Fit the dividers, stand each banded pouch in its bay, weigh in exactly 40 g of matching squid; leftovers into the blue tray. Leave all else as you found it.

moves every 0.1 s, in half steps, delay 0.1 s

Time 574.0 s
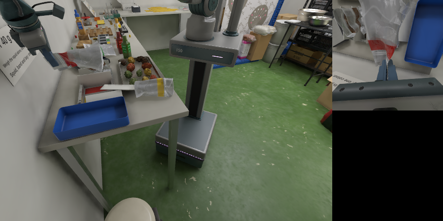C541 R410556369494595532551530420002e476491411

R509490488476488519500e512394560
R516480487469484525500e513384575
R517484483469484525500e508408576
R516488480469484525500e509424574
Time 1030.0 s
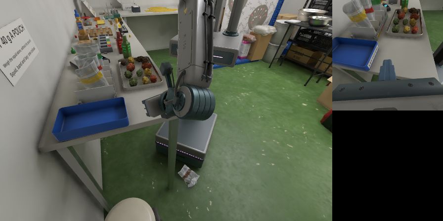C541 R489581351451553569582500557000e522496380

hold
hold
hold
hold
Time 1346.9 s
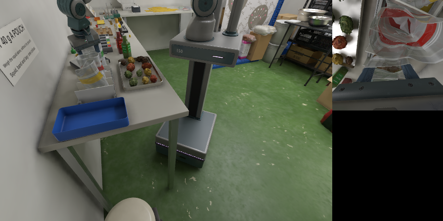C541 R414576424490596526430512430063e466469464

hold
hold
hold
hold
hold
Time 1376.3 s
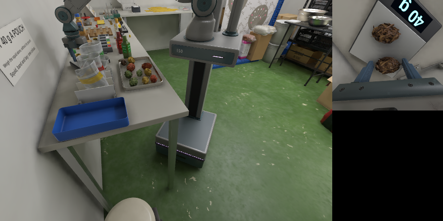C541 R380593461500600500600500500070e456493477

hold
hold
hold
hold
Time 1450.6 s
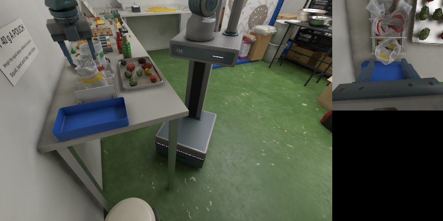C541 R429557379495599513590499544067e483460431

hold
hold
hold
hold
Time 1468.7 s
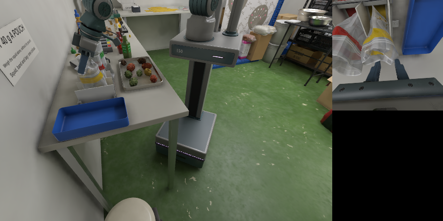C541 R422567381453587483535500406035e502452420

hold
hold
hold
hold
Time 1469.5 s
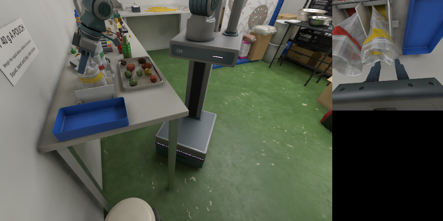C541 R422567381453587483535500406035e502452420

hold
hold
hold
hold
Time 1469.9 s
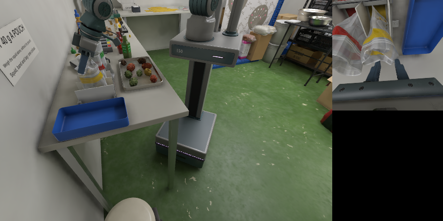C541 R422567381453587483535500406035e502452420

hold
hold
hold
hold
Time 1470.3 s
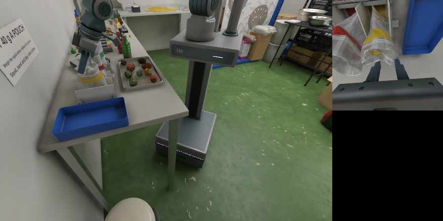C541 R422567381453587483535500406035e502452420

hold
hold
hold
hold
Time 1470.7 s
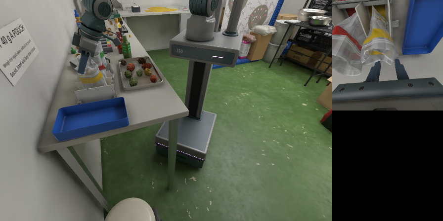C541 R422567381453587483535500406035e502452420

hold
hold
R498476501
R496454500501500497500
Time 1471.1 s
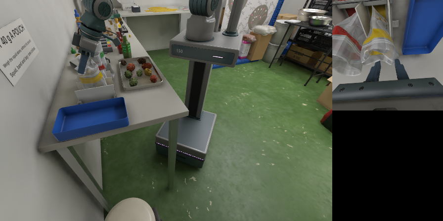C541 R422567381453587483535500406035e502452420

R492446501503500492500
R489458505507500482500
R486470508510500472500
R485476511513500464500
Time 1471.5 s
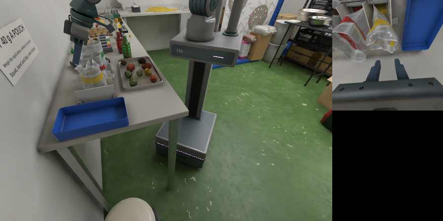C541 R421558381458590485535500406035e501448426

R488480512514500461500
R490480511514500461500
R490480513514500461500
R488480514515500463500
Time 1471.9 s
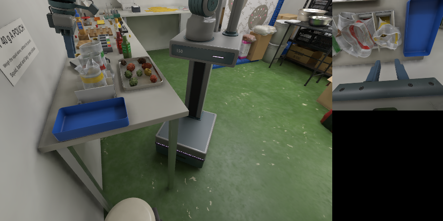C541 R418553384486599495535500406035e491453430

R492488508509500474500
hold
R503498501
hold
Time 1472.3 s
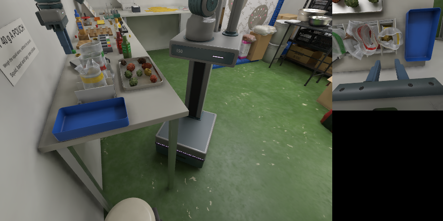C541 R416551385500600500535499406035e484459430

hold
hold
R505500502500500500524
R525504513500502500500
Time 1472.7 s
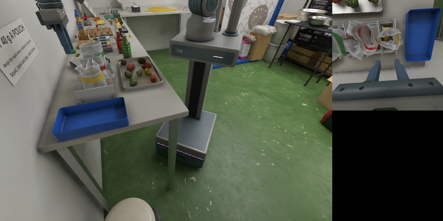C541 R416551385500600500535500406035e484459430

R551506528500504500500
R575508542501506502500e544446531
R589510549501508502500e552442534
R592516552500508500500
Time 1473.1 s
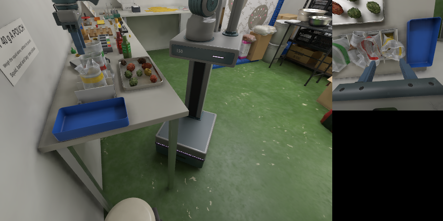C541 R428552391499600500532500405059e490452433

R591520550501506497500
R589532549501506497500
R585544546500506500500
R582556543500506500500
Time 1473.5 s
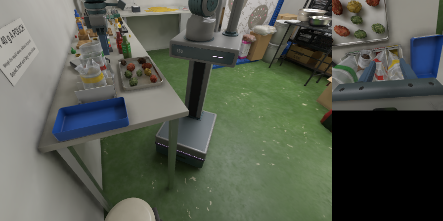C541 R446558402500600500527500404059e500443439

R579560542500506500500
R577564541501506497500
R575564542501506497500
R577564541500506500500
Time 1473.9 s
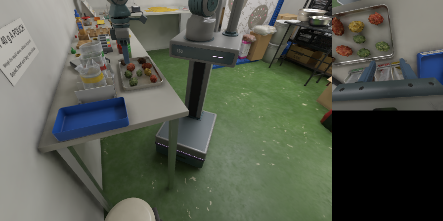C541 R462570410500600500523500403059e504440440

R577564543500506500500
R577562543500506500500
R574562540500506500500
R564554533500504500500
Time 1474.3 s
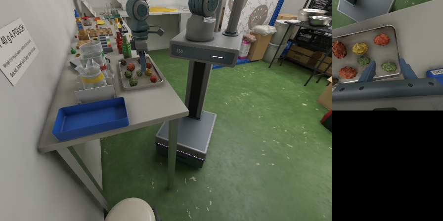C541 R478583419500600500519500402059e503441438

R551542526500504500500
R529522516
R509508507
hold
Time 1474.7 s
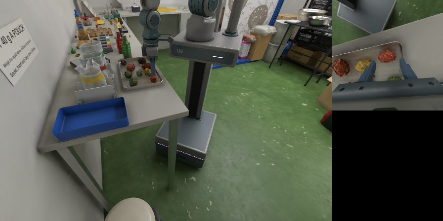C541 R487590424499600500516500401059e500445433

hold
hold
R500524500500494500500
R501548502500490500500
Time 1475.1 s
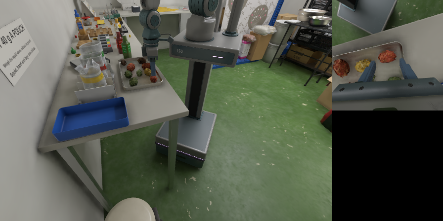C541 R486590424500600500517500401059e500445433

R501562502499488498500
R501556502500490500500
R503536501500494500500
hold
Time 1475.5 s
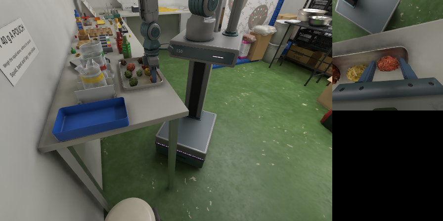C541 R487600424500600500523500403059e491454428

hold
R498498501500500500488
hold
hold
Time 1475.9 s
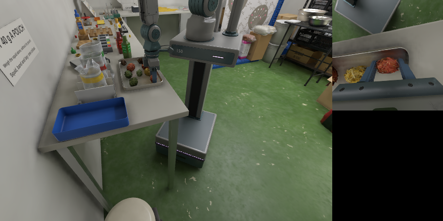C541 R487602424500600500525500403049e490456427

R500500500500500500497
hold
hold
hold
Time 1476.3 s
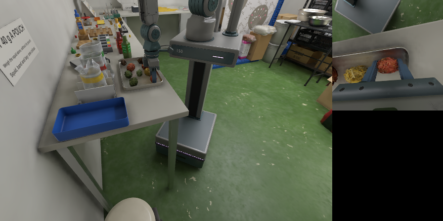C541 R487602424500600500525500403047e490456427

hold
hold
R500466500
R497436503500498500500
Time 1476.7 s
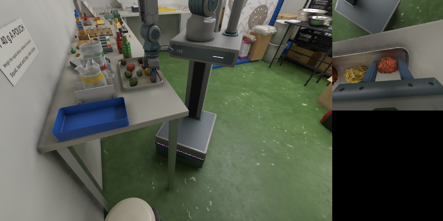C541 R487602424500600500525500403047e490456427

R476428521500490500500
R452444540500480500500
R424466557500472500500
R412484569500466500500
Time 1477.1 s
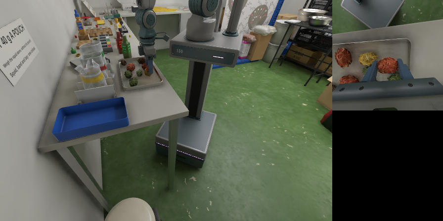C541 R480589429500600500533500406047e497445438

R408494575500464500500
R406496575501464502500
R407494573501464502500
R409494572500464500500
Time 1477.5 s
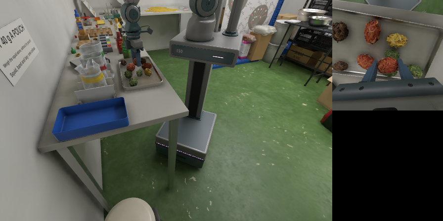C541 R462588444500600500556500417047e489446455

R407494573500464500500
R405494572500464500500
R403494564501464502500e470530572
R400494556501464502500e468536566
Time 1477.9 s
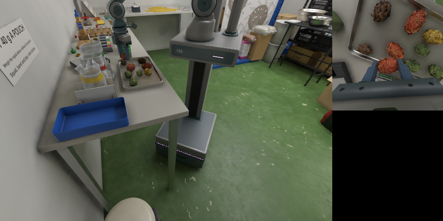C541 R443586458500600500575499434047e483450472

R394494548501464502500e466542556
R390494539500464500500e464550548
R391494534500464500500e463556540
R391494534500466500500e463560536
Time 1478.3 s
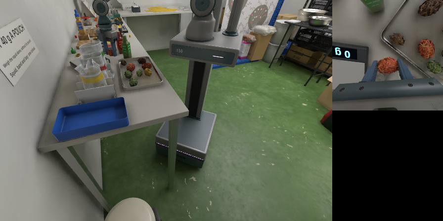C541 R421585467500600500590499456047e476458484

R391494534501466502500e461564530
R391496534501464502500e459570526
R391496534501464502500
R392496533501466502500
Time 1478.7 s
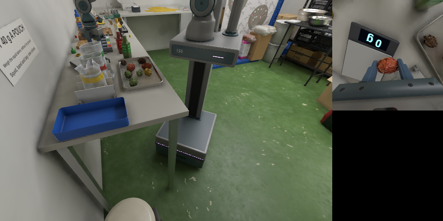C541 R398584474501600500598499480047e468472491

R406494530501470502500
R426496521500476500500
R457496512500486500500
hold
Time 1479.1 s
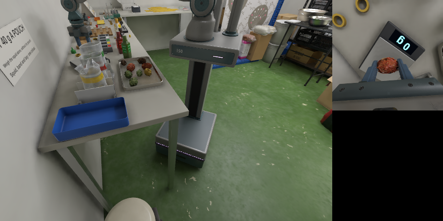C541 R381584479501600500600499499047e460487491

R498498501
R500500500501500502500
R500504500
R501522497
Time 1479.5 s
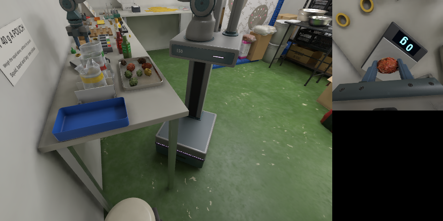C541 R380584479500600500600500500047e459489491

R501542497
R501556497
R499552498500500500512
R502532499
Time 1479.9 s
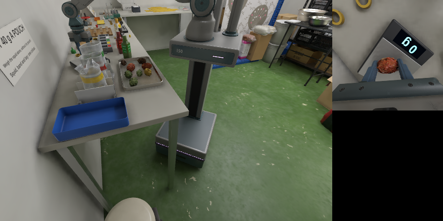C541 R380591479500600500600500500047e458493491

hold
R500500500
hold
hold
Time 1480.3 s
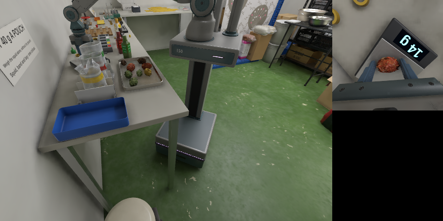C541 R380595479500600500600500500059e457496490

R502466499
R506436498500502500500
R529432492501512502500
R559456485500524500500e536420513
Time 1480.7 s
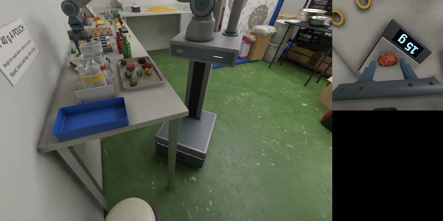C541 R381587478500600500600500499059e458491490

R582480482500534500500
R592496480498538501495
R597506478500540500500
R599508477499542498500
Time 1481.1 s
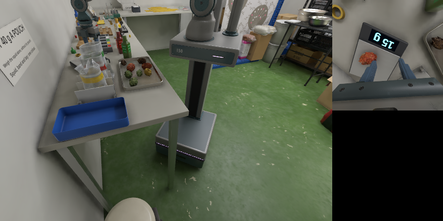C541 R395583475499600500598501479054e466475492

R599508477499542498500
R600508479499540498500
R599506477500540500500
R599508477500540500500
